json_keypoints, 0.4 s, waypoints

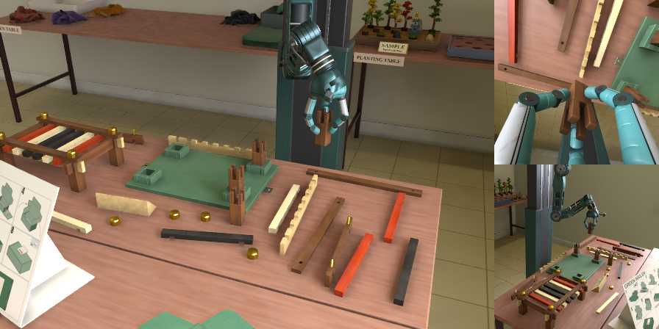R 283 139 931, 0 1 -100, -25 -97 0, 30, tips 0 -20 150, 21 12 151, -23 13 152. Base. Camera 1479 405 1466, -82 -33 -47, -38 93 0
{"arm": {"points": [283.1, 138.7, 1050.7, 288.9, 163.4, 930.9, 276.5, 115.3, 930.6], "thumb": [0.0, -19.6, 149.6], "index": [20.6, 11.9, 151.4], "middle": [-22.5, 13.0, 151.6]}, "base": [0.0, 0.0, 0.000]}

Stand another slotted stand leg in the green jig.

{"arm": {"points": [279.2, 19.3, 1050.7, 288.7, 32.4, 930.5, 266.6, 4.9, 931.0], "thumb": [0.0, -16.5, 147.9], "index": [7.7, 6.0, 145.5], "middle": [-9.5, 7.0, 145.6]}, "base": [0.3, 0.0, 0.000]}
